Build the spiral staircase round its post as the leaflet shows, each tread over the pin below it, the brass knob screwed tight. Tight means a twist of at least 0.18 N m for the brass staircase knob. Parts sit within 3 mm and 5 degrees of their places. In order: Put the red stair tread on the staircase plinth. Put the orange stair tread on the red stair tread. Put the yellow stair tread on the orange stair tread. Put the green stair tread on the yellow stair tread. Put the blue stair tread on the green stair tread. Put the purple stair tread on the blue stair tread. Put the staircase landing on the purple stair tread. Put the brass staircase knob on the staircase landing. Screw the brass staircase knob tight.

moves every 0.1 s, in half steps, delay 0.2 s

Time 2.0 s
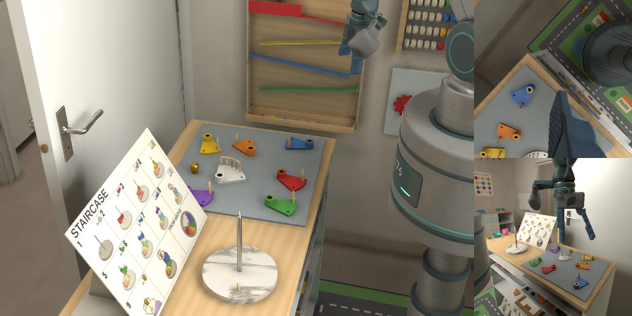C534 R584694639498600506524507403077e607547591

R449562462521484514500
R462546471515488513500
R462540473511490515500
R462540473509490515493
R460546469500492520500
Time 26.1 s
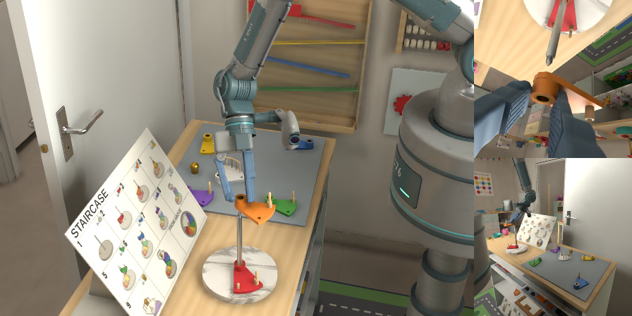C534 R506704505508576435599499512025e546573543

R500512502
R498524504500498500500
R498530504
R500530502
R502530500
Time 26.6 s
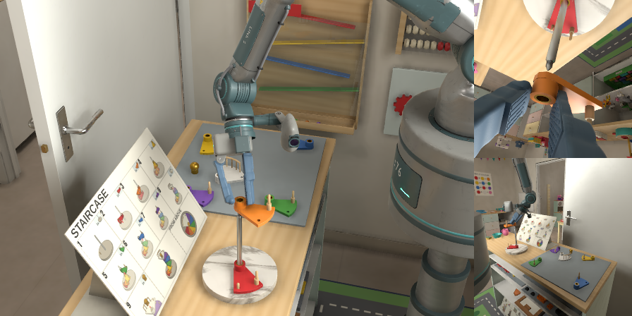C534 R505707505509576435599500513025e545575543

R502530498
R504536498
R504544500
R502550498
R502554498
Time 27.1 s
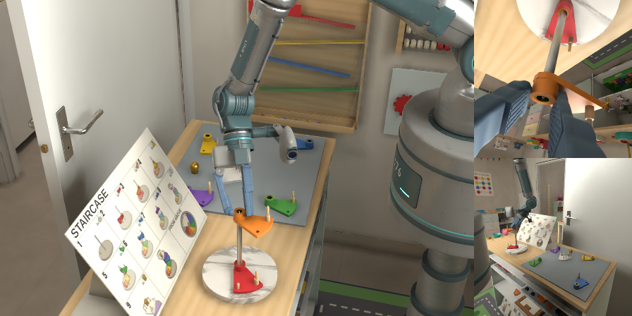C534 R505715506509576435599500513025e541582544

R504556498
R504554500
R504554500
R502554498
R502548498
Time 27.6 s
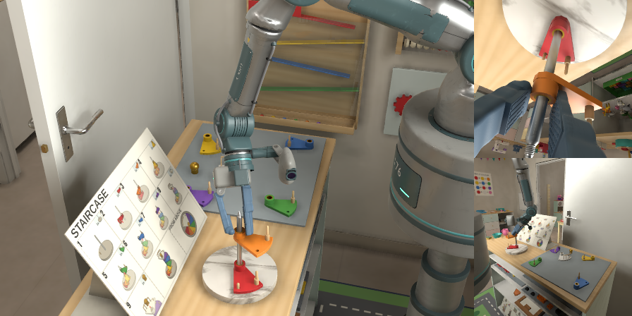C534 R505730506509576435599500513025e536594544

R502538498
R504522500
hold
hold
R502500498
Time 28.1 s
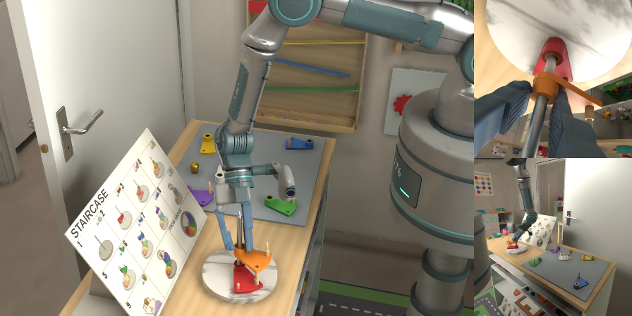C534 R505741506509576435599500513025e533603544

R502502498
R502506500500502498500
R502510502
R502512502
R504512500
R504514500
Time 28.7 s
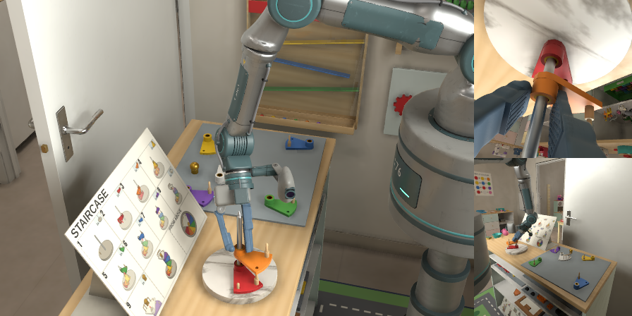C534 R505742506509576435599499512025e533604545

R504518500
R504524500
R504526500
R504516500
R504506500502500500500
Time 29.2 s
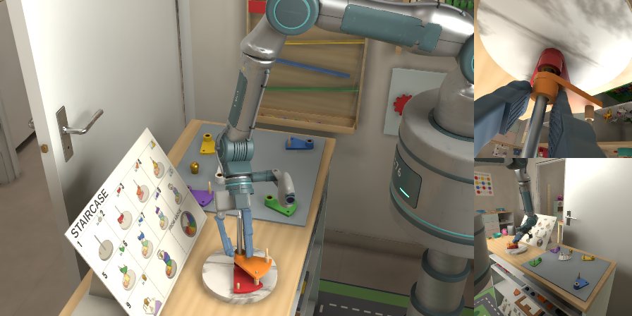C534 R505746506508576435599499512025e532608545

hold
hold
R504502500500500498521
hold
hold
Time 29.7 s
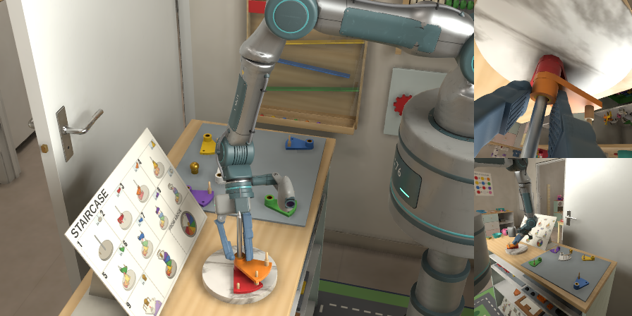C534 R505748506508576435599500512025e531610545

hold
hold
hold
hold
hold
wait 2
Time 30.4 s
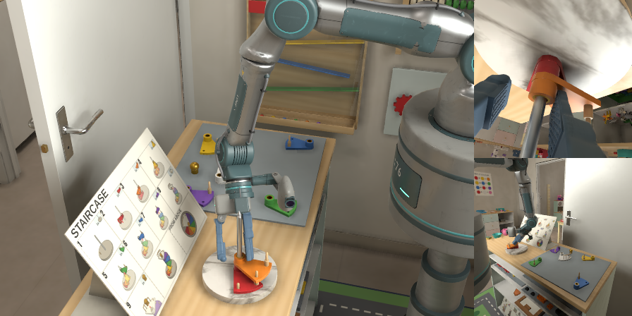C534 R505748506509576435599499512046e531610545

R500502498
hold
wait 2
R503488514
R503472532
R500458554500502500500
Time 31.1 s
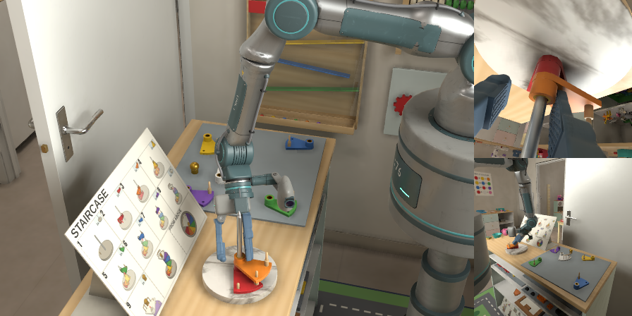C534 R505748506509576435599499512046e531610545

R494452572500508500500
R488454591500518500500
R485462603500530500500
R483472611500542500500
R480478617500550500500
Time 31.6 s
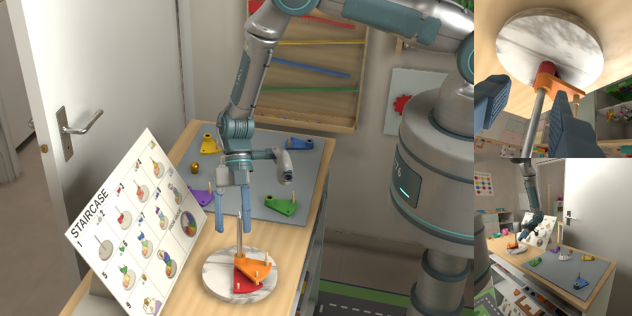C534 R504737523504576435600499505046e536601557

R480482623500552500500
R480484623500552500500
R480486623500554500500
R480488623502554500500
R480492623502554500500
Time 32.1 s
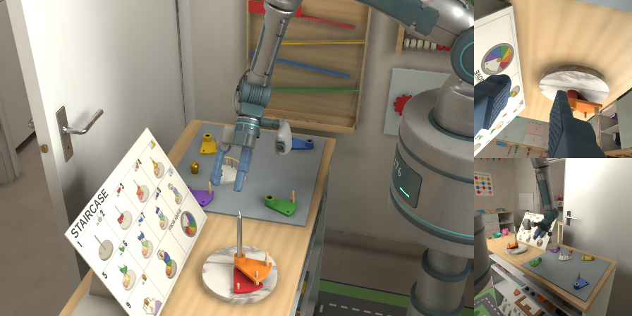C534 R498731556475575439592499461046e546595579

R480494623502552502500
R482498625502552502500
R482504625502552500500
R482508621502552500500
R482512619502552500500
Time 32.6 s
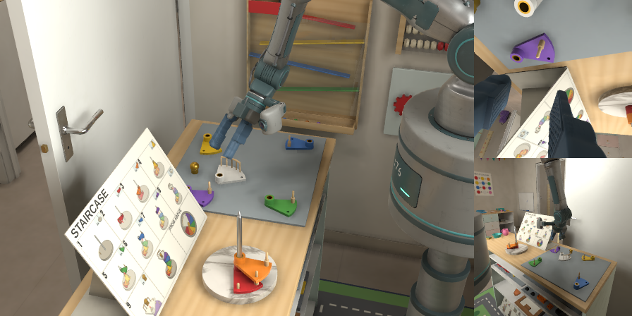C534 R492728590449575459562499421046e556593593

R484518617502550500500
R484522615502550502500
R487528611504548502500
R487532607504546500500
R488538601502542500500
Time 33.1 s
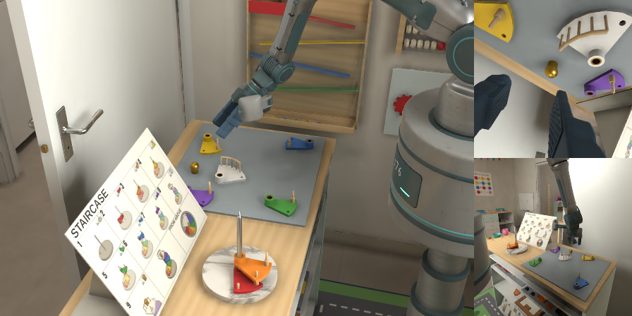C534 R487732626435575490514498401046e561601603

R488540591502540500500
R492536572504532500500
R494526548504522500500
R498514524
R500504506502504500500
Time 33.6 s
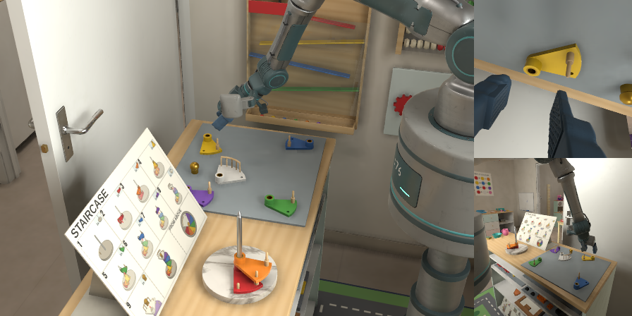C534 R485741649435575511481499402046e561611607

R500500498
hold
hold
hold
R502500496
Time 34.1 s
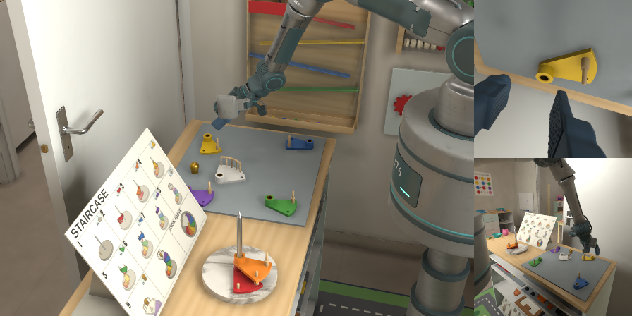C534 R484743653436575516476500403046e561614607

hold
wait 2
R488514501
R471532506500500500496
R461546509
R459546513500500500491
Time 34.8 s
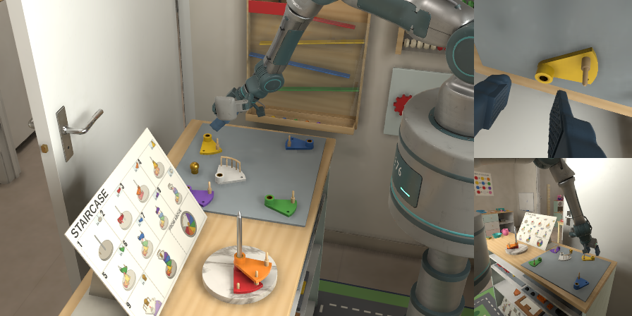C534 R482745653436575516476500403046e560615607

R469544511
R481536510
R494520505502500502500
hold
R502500498500500502463
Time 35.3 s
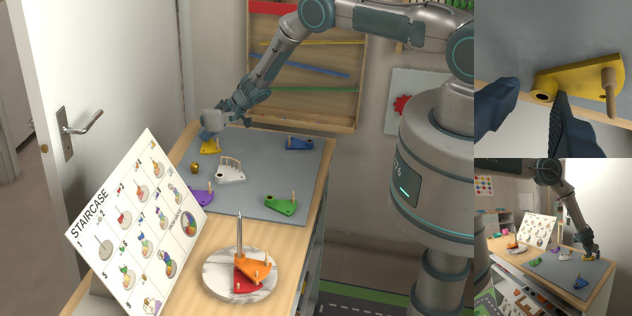C534 R473756656436576515476500403037e557632605

hold
hold
hold
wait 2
R502478496
R503454492
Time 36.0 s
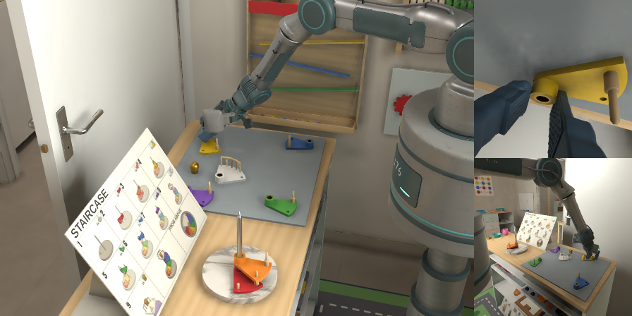C534 R473756656435575515477499403025e558634605

R504430474502494500500
R510426449500486498500
R517436419498476500500
R521454391498468500500
R524466378498464500500
